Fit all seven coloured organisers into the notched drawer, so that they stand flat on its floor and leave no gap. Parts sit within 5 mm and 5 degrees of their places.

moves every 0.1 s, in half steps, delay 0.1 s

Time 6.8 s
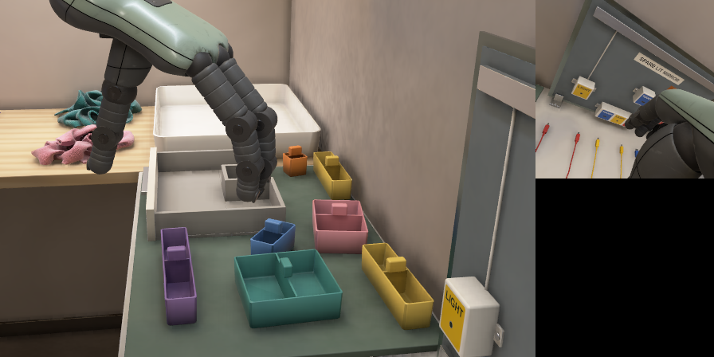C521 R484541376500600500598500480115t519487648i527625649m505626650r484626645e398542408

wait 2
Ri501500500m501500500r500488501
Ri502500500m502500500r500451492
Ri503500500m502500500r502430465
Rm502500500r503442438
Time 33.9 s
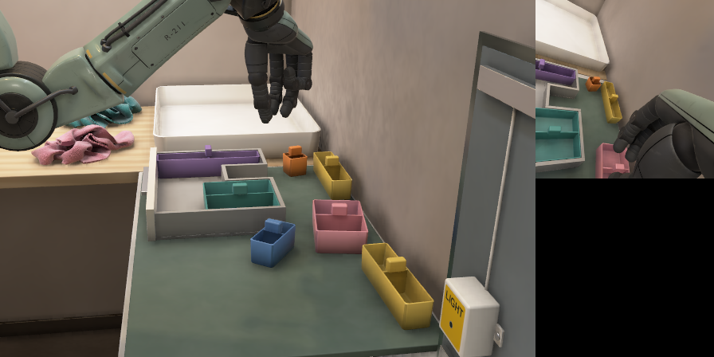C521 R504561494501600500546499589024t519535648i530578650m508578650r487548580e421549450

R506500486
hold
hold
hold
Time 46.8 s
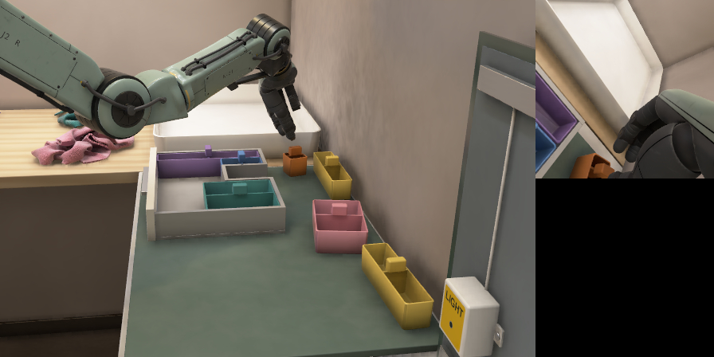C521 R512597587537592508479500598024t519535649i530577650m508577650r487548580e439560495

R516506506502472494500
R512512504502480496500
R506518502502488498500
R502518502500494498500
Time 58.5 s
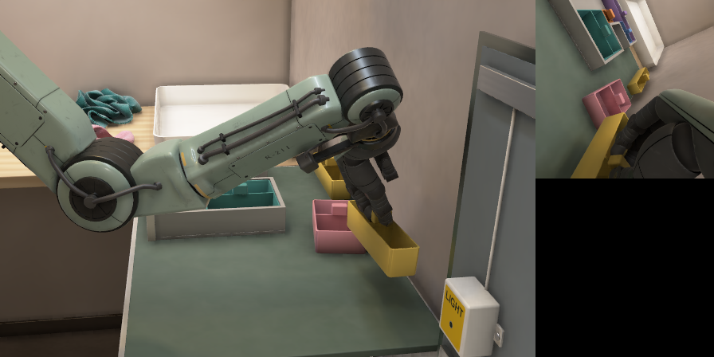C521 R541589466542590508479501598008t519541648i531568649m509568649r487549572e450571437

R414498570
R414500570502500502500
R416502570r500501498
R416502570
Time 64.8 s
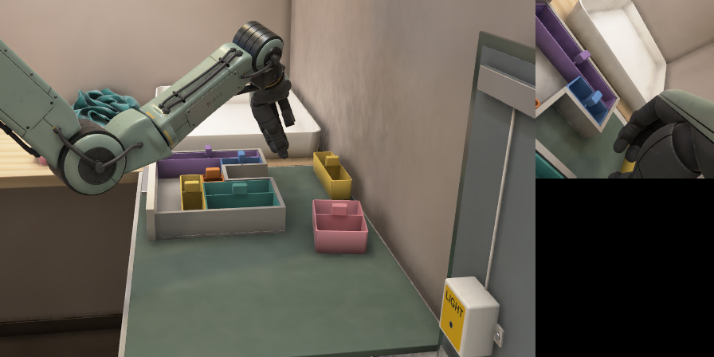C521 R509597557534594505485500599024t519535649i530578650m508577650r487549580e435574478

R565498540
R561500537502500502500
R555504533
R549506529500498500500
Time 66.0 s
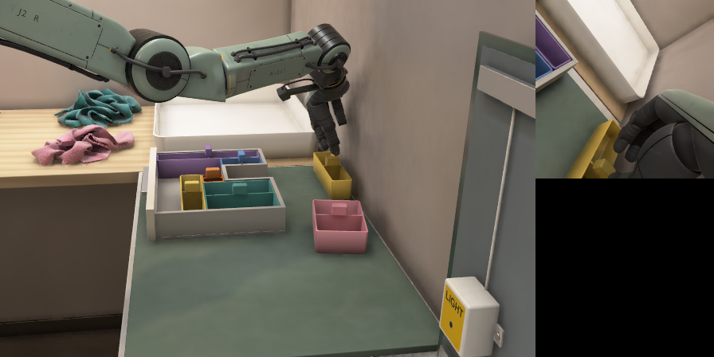C521 R534601573530595505484500599024t519535649i530578650m508577650r487549580e456544492

R500524500498502500500t500504500i500499500
R500534498t501508498i500497499m500497499r500500498
R500528500t500502500i500498500m500498500r500500501
R500516500i500496500m500496500r500500501
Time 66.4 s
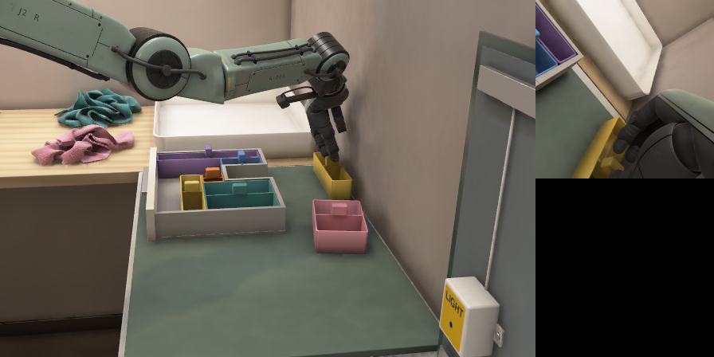C521 R534606573530595504485500599018t520539648i530576650m508576649r487549579e456543492

R500506500t500497501m500496501
Rt500498500i500496500m500496500
Ri500496500m500495500
Ri500496500m500499500
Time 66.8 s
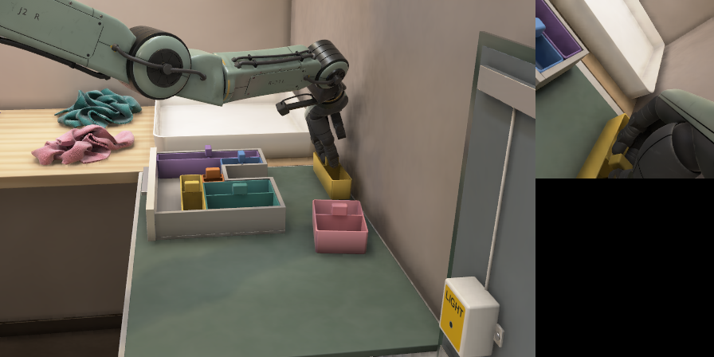C521 R534608573530595504485500599015t520538649i530572650m508572650r487549580e457543492

Ri500495500m500501500
Ri500495500
Rt500503499i500499499m500498499
Rt501513497i499496498m500493498r500500497
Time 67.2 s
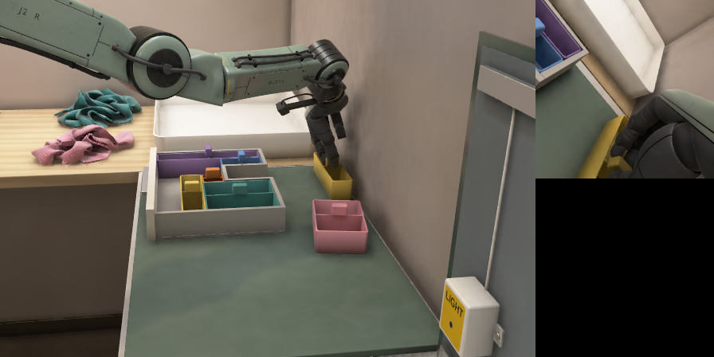C521 R535608573531595504485500599014t519536649i531567650m508571650r487549580e457543492

Rt502521494i498493497m499490496r500500496
R500500500t502522493i498490496m499490496
Ri498488496r500500497
Rm499490495r500500497
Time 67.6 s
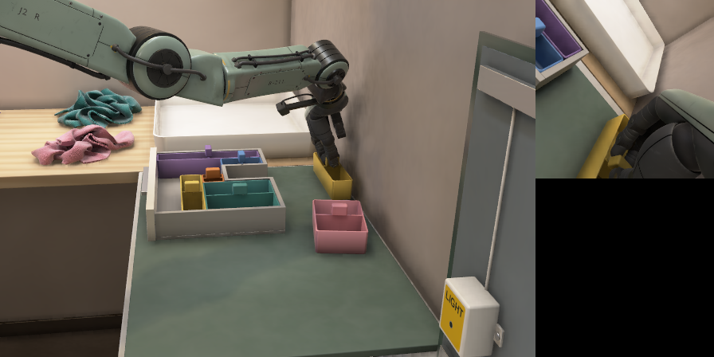C521 R535608573531595504485500599009t520540648i530568650m508568649r487549576e457543492

Rt502521493r500500497
Rr500500497
R498496498m500490496r500501497
R494488496
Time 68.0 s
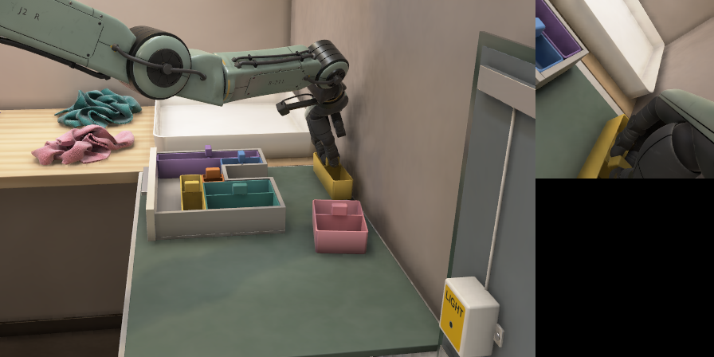C521 R535608573530595504485500599009t519540648i531567650m507568649r487549573e457543492

R486474492r500501497
R476460487
R466450483
R459448479m499490495r500501498
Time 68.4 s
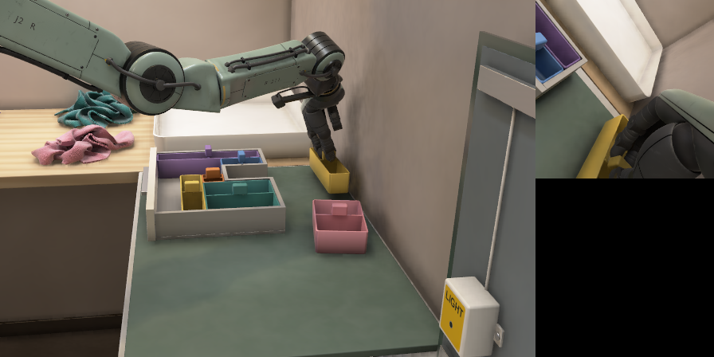C521 R532603571531595505485500599009t519540648i531567650m508568650r487550569e453550490

R457448475
R451450471
R441454467
R433466466500498502500
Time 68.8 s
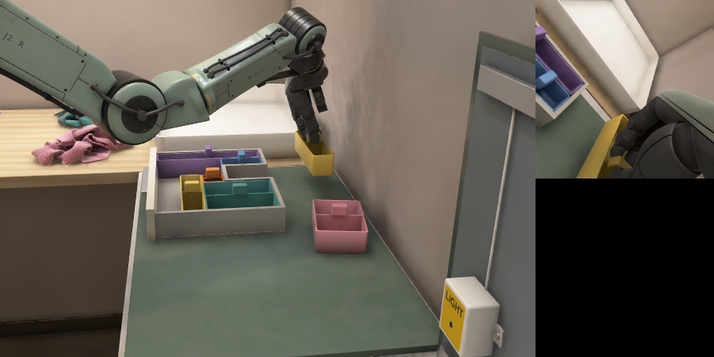C521 R522592566531595505485500599009t519540648i531567650m508568650r487551567e446560486

R431482464
R429494462500500502500
R429498462
R429500462
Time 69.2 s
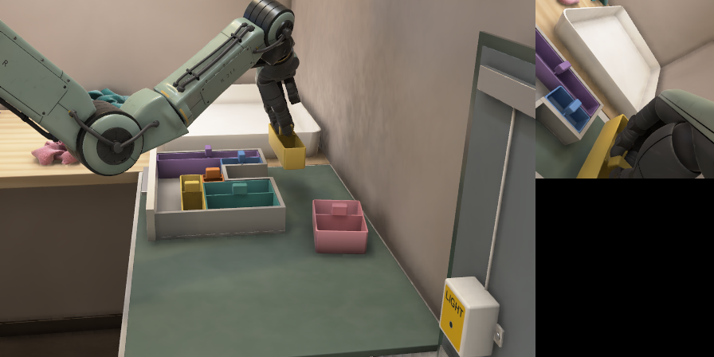C521 R507587558531595506484499599009t519540648i531567650m508568650r487551567e437571480

R429500462
R429502462
R429502462
R429500462
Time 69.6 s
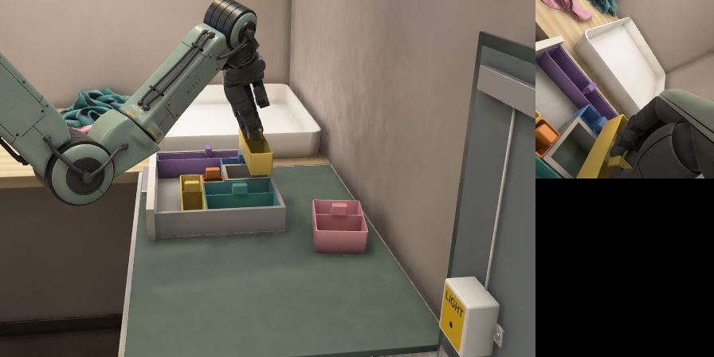C521 R492587549531595506484499599009t519540648i531567650m508568650r487551567e427580474

R429500462
R429500462
R429500462500500502500
R429500462
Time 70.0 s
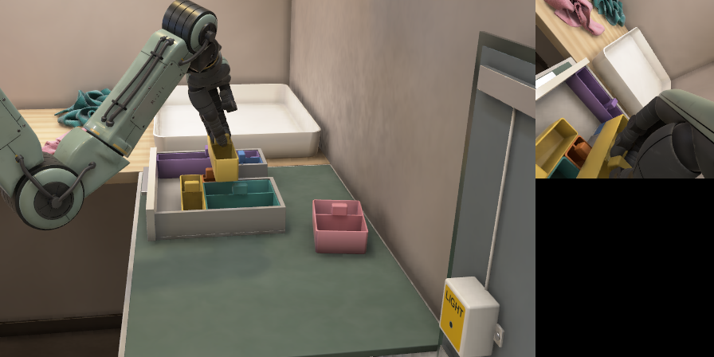C521 R476587541531595506484499599009t519540648i531567650m508568650r487551567e417587468

R429502462
R435502466
R445502471
R459506479500498502500
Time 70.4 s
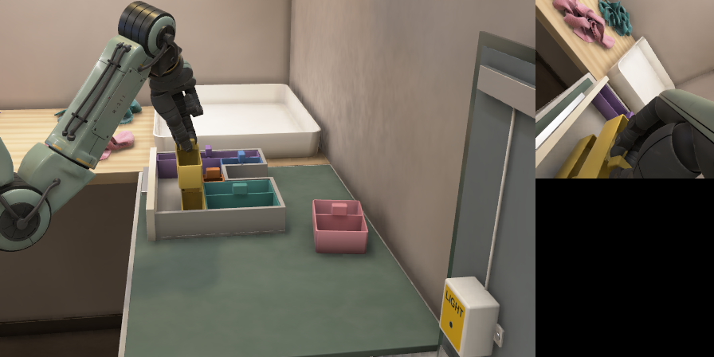C521 R461587532531595506484498599009t519540648i531567650m508568650r487551567e406592460

R474516487
R488520492
R496518496
R500510500
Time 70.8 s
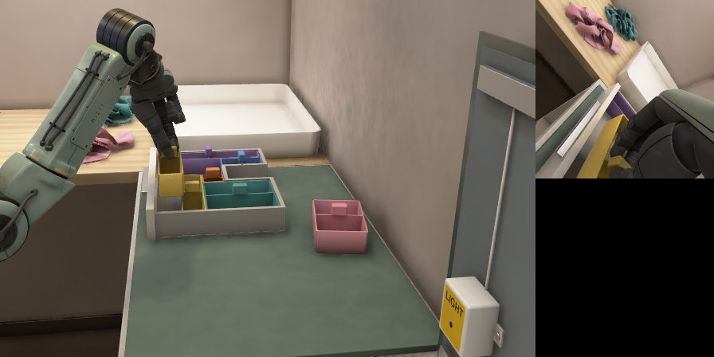C521 R454590529530595507484498599009t519540648i531567650m508568650r487551567e400594456

hold
hold
hold
R498500502500504500500
R496500504500506500500
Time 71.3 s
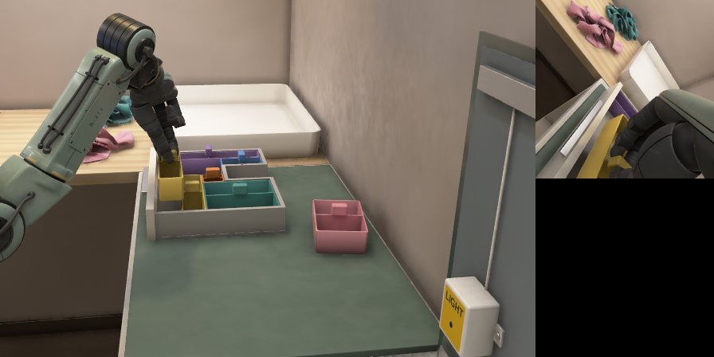C521 R454591529530595507484498599009t519540648i531567650m508568650r487551567e400594455

R496506502
R498512500
R496514500
R494510498
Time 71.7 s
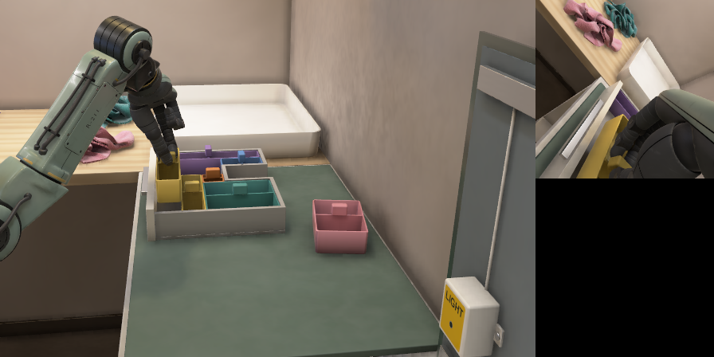C521 R454593529530595506486498599009t519540648i531567650m508568650r487551567e398595454

R492506498
R490504498
R494508498
R498512500
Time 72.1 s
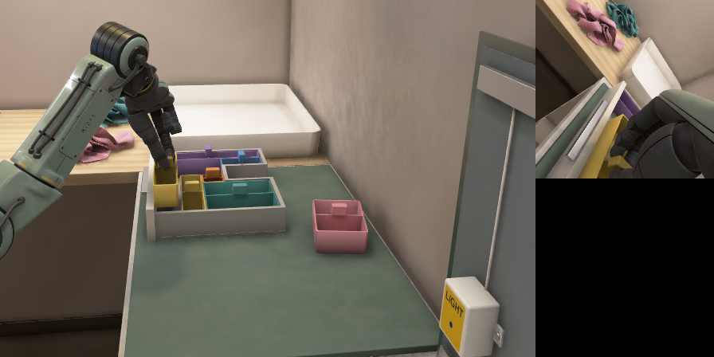C521 R452594529530595506486498599009t519540648i531567650m508568649r487551567e396595453

R500520500
R502528500
R504534496
R504534492
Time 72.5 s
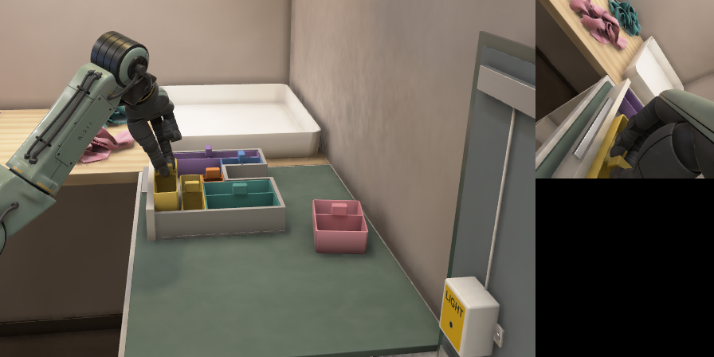C521 R452599529530595506486498599009t519540648i531567650m508567649r487551567e394596451

R504528492
R502522494
R500516498
R500512498
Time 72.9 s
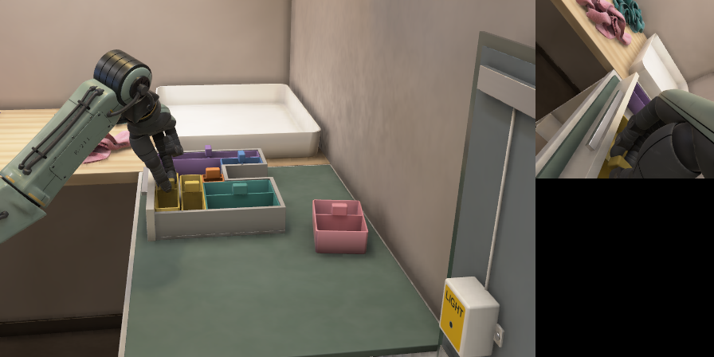C521 R453605528530595506486498599008t519540648i531567650m508568649r487551567e390596448

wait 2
R500502500t502516495i498492497m500492496r500501500
Rt501505499i499497499m500497499r500501500
Rt500499500i500501500m500501500r500499500
Rr500499500
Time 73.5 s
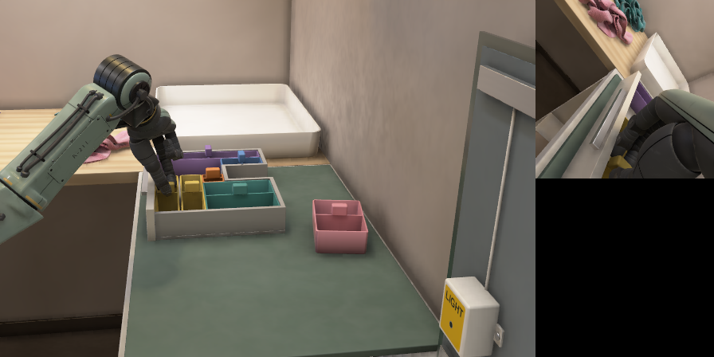C521 R453607528530595506486498599011t519539648i531568650m508569650r487551567e390596447

Ri500501500m500501500
Rt500499500i500501500m500501500
Rt500498500i500502500m500502500
Ri500502500m500502500
Ri500502500
Rt500501500i500502500
R500498500t500501500i500502500m500501500
R500488500t500498500i500507500m500506500r500499504
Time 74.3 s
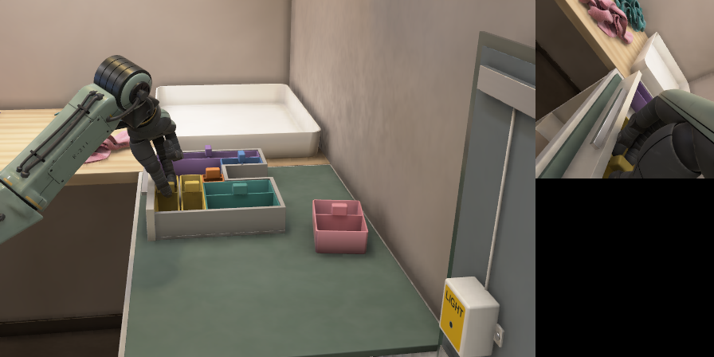C521 R453607528530595506486498599016t519536648i531571650m508572650r487551567e390596447

R504474500t500498500r500499506
R516460496r500500508
R532452493498502502500i500501500r500499507
R558464489498504506500r500499506
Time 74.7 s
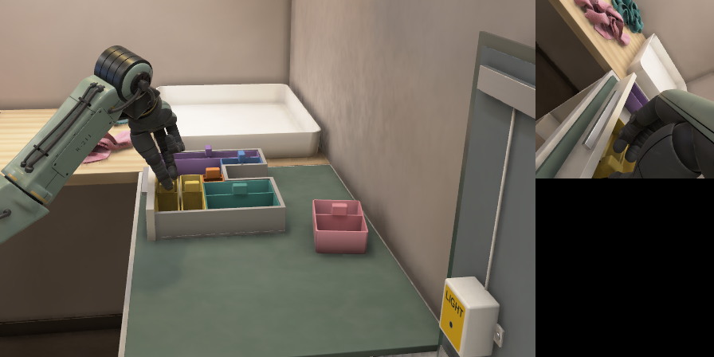C521 R454602527530595506486498599024t519535648i531578650m508577650r487550573e393596449

R582484484498504510500
R597496478498504512500
R605498475498506512500
R605498475498506510500
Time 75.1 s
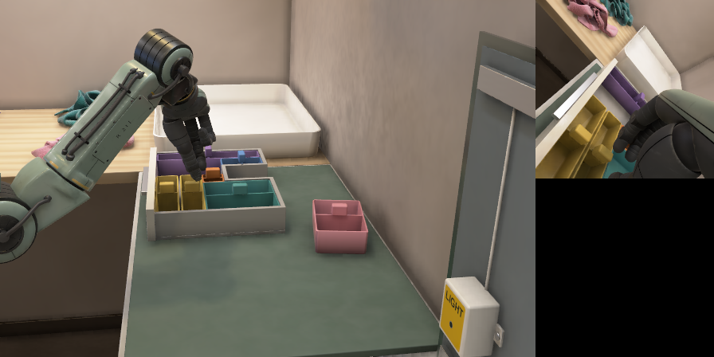C521 R471597524524597504489499599024t519535648i531578650m508578650r487549579e407593456

R603498477498506510500
R603500477498506510500
R605500477498506510500
R605498477498506510500
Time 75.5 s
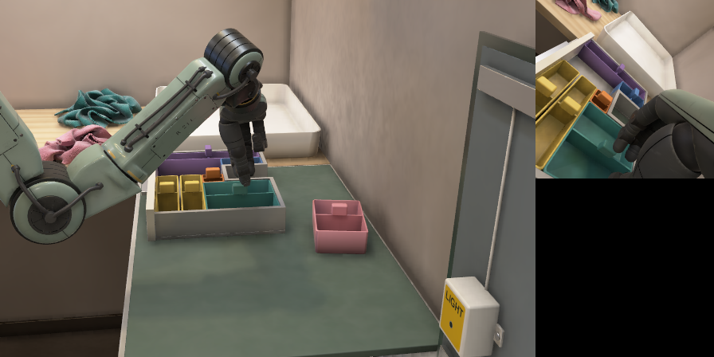C521 R493597519515599502493499600024t519535648i531578650m508578650r487549579e425586459

R603498477498506510500
R601498476498506510500
R599500478498506508500
R590504482500506506500
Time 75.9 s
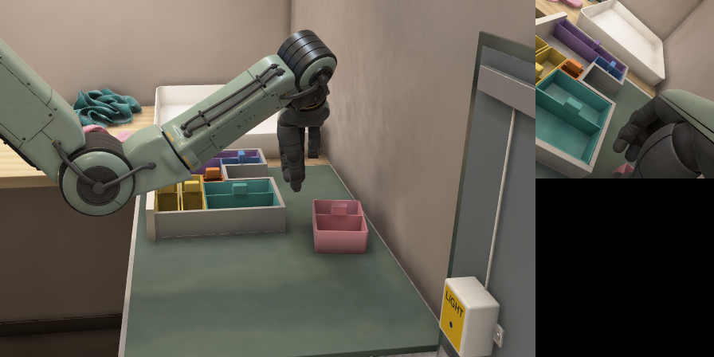C521 R516597513505600500498500600024t519535648i531578650m508578650r487549579e444574459

R576510484500504506500
R550516489
R524518495500502500500
R508514500
